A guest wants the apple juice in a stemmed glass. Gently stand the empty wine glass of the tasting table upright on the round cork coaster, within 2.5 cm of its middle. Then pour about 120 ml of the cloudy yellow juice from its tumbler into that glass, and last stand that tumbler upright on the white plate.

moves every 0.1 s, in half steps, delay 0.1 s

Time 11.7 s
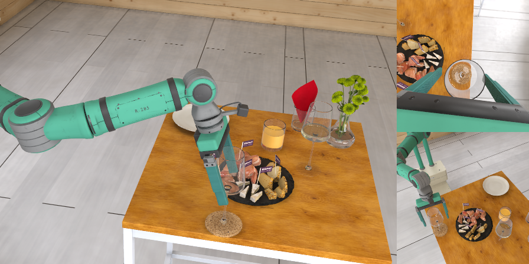C531 R529705514532595493476501403128e414663510

R500464500
R502438501e506460514
R500420500e509446522
R499402502
R503396508
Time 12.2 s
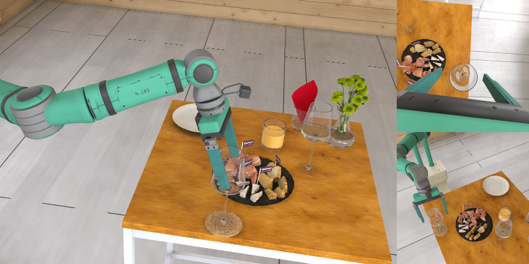C531 R529690514532595493476501403128e415655513

R511404531498500499500
R519422555497502496500
R529458580496504495500e522470541
R533492593496506494500e521488533
R535514602497506492500e524504528
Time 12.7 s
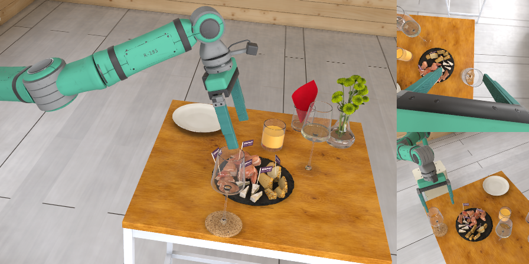C531 R533671525534594491475500403128e421643524

R536518600498506490500e524512528
R536522600497504492500e528512533
R535524602497504492500e529510540
R535522602497504492500
R534522601497504489500
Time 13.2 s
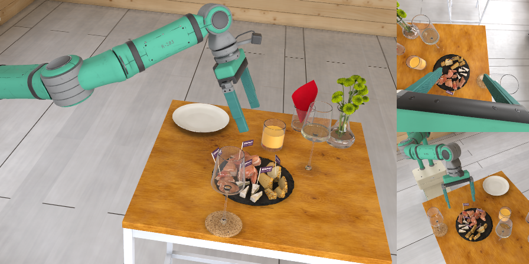C531 R544676555541590486470499405128e428645533

R535522602498506490500
R535522599497506492500e531506561
R536522600497504492500e530504567
R536520600497504489500
R535522602498506490500
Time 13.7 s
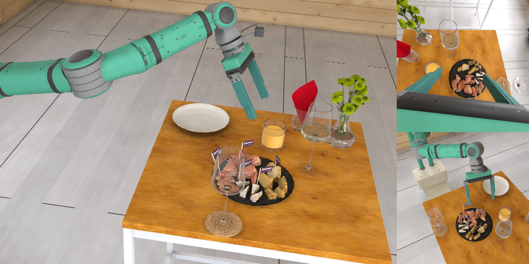C531 R554682582547586482465499406128e437647549

R534522601497506492500
R536526597496504491500
R535534594497504489500e521516585
R532554582497504492500e516524574
R529570567499502493500
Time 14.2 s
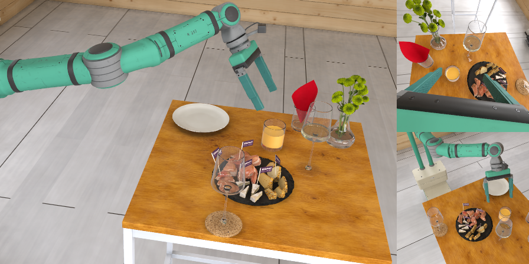C531 R563690608553582477460500408128e445651572

R522582541500502496500
R513580518
R508562506
R504540500
R503518499
